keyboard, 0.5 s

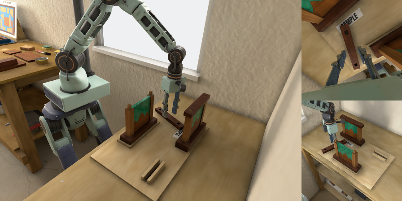R 119 508 771, 0 100 0, -82 -1 -58, 48. Camera 565, 3 51 86, 100 -5 0

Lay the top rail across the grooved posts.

> f21
